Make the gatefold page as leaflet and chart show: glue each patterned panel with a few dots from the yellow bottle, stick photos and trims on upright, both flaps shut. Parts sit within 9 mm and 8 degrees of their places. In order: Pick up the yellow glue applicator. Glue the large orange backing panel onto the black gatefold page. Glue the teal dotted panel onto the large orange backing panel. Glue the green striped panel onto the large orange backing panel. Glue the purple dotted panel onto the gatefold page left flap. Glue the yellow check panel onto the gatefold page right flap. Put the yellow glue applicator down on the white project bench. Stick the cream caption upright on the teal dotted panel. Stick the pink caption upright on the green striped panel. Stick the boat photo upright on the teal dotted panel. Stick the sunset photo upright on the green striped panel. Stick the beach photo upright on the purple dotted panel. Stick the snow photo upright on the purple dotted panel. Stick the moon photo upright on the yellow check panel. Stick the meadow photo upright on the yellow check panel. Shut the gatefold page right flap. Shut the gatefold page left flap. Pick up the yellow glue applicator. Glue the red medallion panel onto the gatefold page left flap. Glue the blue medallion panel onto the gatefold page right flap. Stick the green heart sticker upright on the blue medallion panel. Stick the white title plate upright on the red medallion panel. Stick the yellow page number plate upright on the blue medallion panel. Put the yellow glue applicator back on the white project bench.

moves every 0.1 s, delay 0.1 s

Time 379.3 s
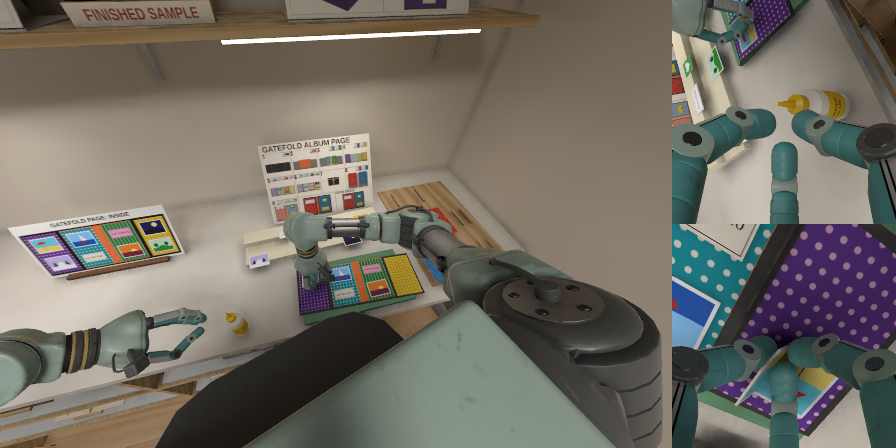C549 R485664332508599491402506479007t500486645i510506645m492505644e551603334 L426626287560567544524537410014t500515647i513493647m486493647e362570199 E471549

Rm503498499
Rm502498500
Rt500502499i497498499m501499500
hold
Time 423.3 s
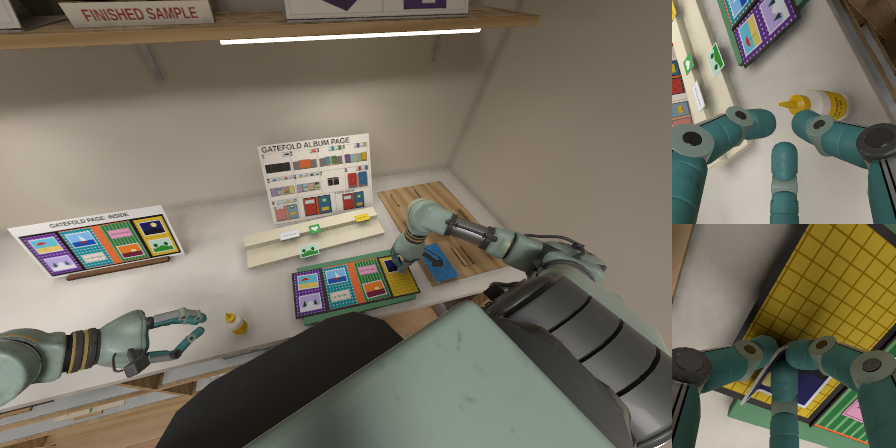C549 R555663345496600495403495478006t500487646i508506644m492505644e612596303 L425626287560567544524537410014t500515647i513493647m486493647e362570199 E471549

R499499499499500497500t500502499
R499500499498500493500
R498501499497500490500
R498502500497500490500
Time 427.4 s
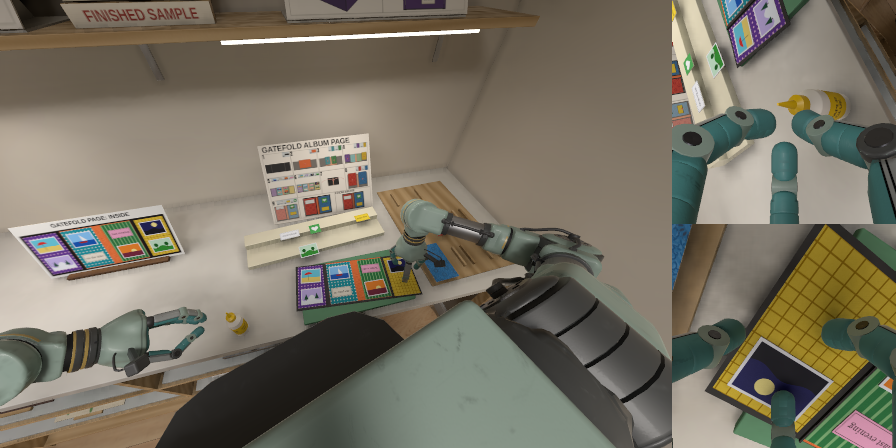C549 R558662342508599492403506478061t500464647i531518647m462523649e612593307 L425626288560567544524537410014t500515647i513493647m486493647e362571199 E471549

R491491511508500508500t500511500m512491498
R487496514508500507500t500505500i495497500m513491498e497510495
R486499514t500502500i497498500
R490503510m506496499
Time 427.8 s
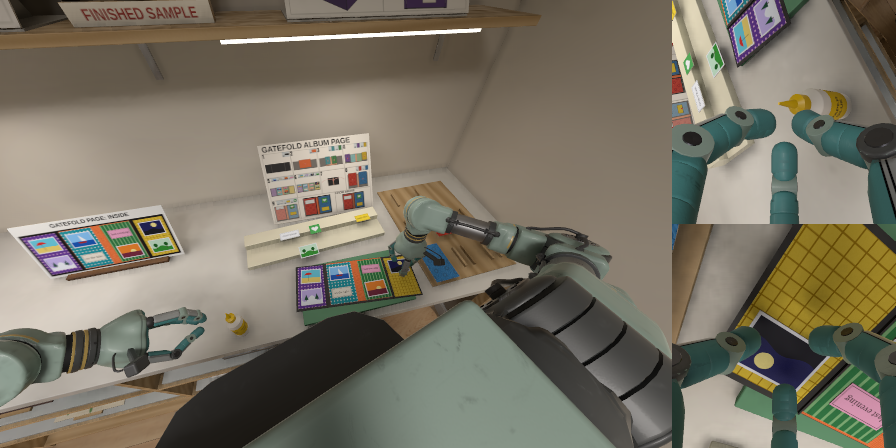C549 R555660345500600500402500478038t500475647i522513647m474515647e611595306 L425626287560567544524537410014t500515647i513493647m486493647e362570199 E471549

R495504505t500504499i496497499m504498499
R500505501t500501500i499500500
R500504499m501499500
R501505498i501501500
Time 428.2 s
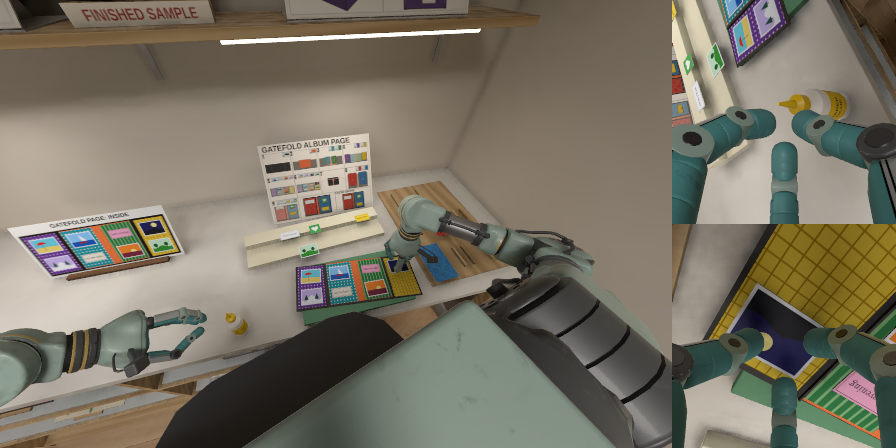C549 R553662348500600500402500478032t500477647i520512647m479513646e610597306 L426626287560567544524537410014t500515647i513493647m486493647e362570198 E471549

R501507498t500499500
R501508499i501500500
R500507499
R500505499
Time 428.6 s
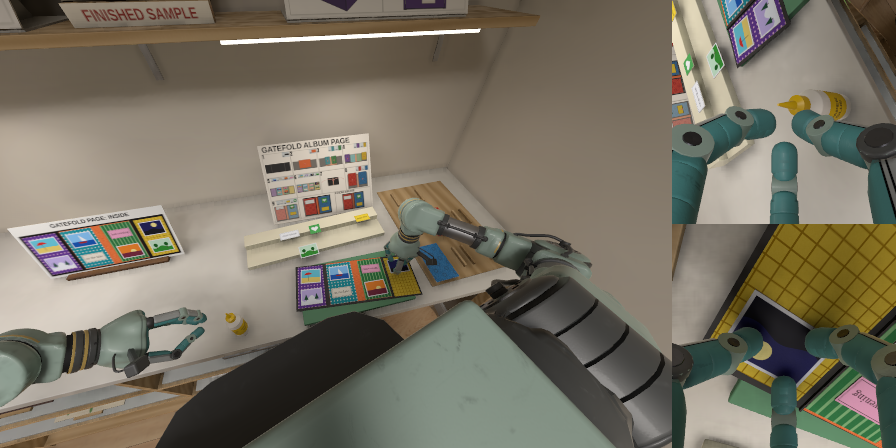C549 R553664348500600500402500478032t500476646i521512646m479512646e609599306 L425626287560567544524537410014t500515647i513493647m486493647e362570199 E471549

hold
R501505499
hold
R501500499m499501501
R501493499
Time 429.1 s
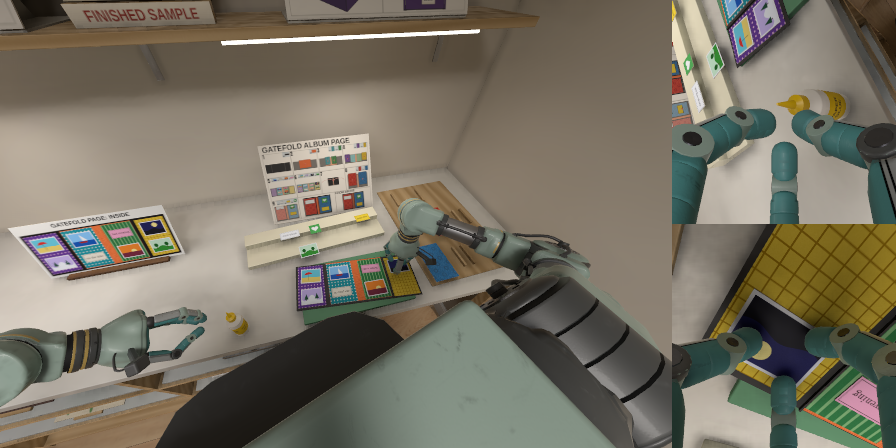C549 R553664348500600500402500478032t500476646i521512646m479512646e609599306 L425626288560567544524537410014t500515647i513493647m486493647e362571199 E471549

R501483499i501501501
R501473499
R501469499e505483508
R500471498i499500500m501500500e505485507
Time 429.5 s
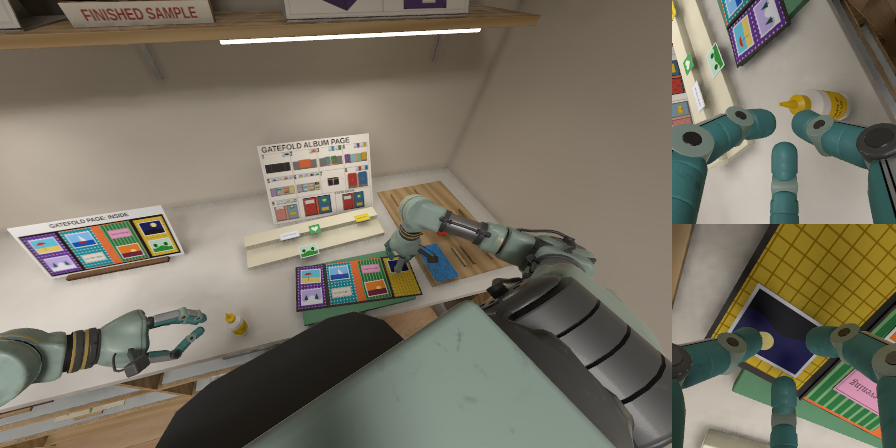C549 R553656347500600500402500478034t500476647i522513647m478512647e611593308 L425626287560567544524537410014t500515647i513493647m486493647e362570198 E471549

R500480499
R500490499
hold
hold
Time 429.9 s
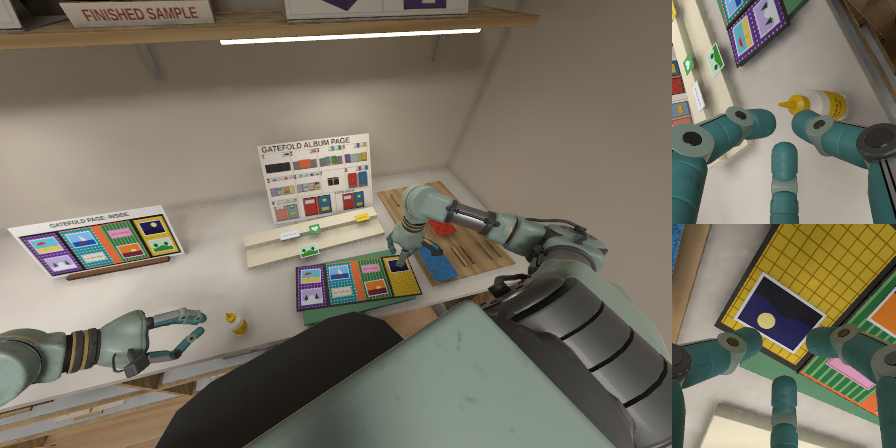C549 R553651348500600500402500478033t500476647i521512647m479512647e612590309 L425626287560567544524537410014t500515647i513493647m486493647e362570199 E471549

hold
R493489501500499502500t500496500i504502500m496502500
R484480503499499503500t500492500i507504500m493504500
R465478507498498507500
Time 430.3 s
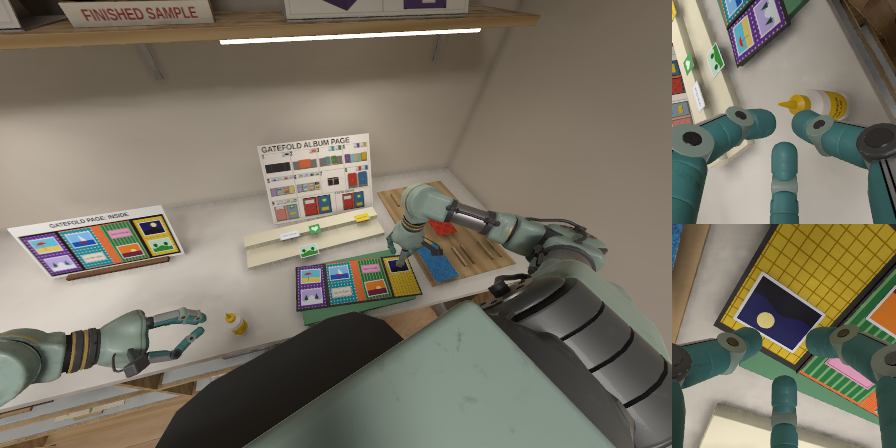C549 R551650348499600500403499478036t500474647i522513647m478513647e611590311 L425626287560567544524537410014t500515647i513493647m486493647e362570199 E471549

R449484510497498511500
R438492512496498514500e459529520
R434497513496498515500e453532518
R433501513496497515500e450533515
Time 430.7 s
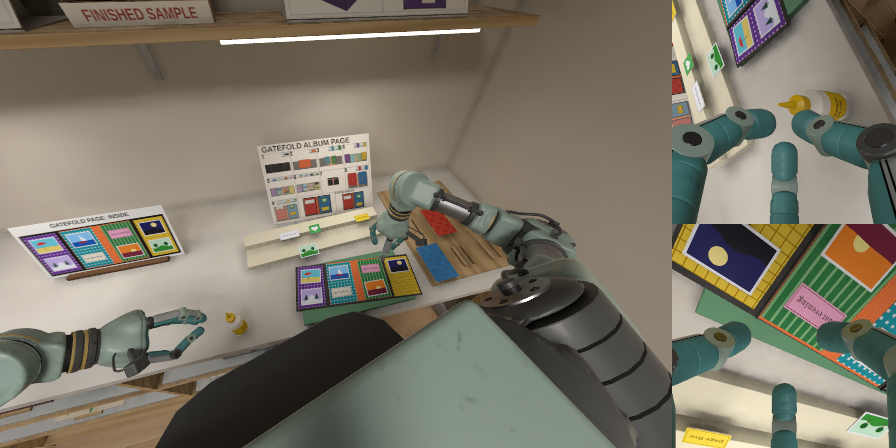C549 R530645352484598495405483476049t500468647i528516647m472516647e598598318 L425626287560567544524537410014t500515647i513493647m486493647e362570199 E471549

R433503513496497516500e448530513
R434505513496497515500e447529510
R435507512497498515500e446527507
R440510512497498514500e447525503
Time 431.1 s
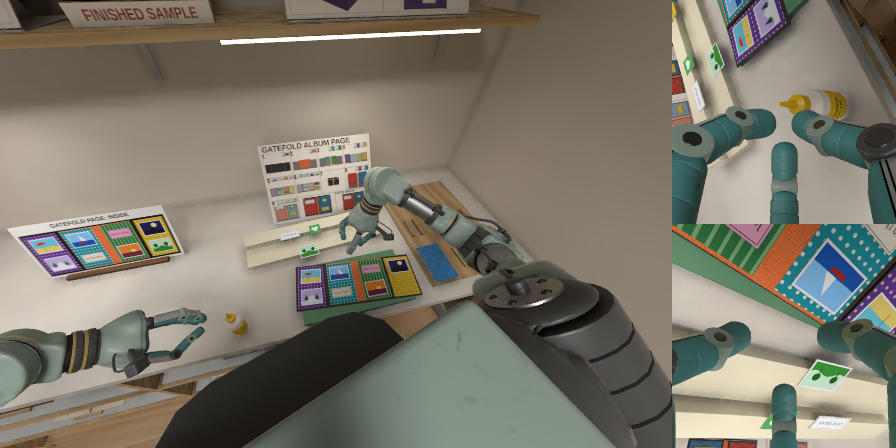C549 R508646357468594489410466474049t500468647i528516647m472516647e579608322 L426626287560567544524537410014t500515647i513493647m486493647e362570198 E471549

R447514510498498512500
R463519507499499508500
R478520503
R492514501
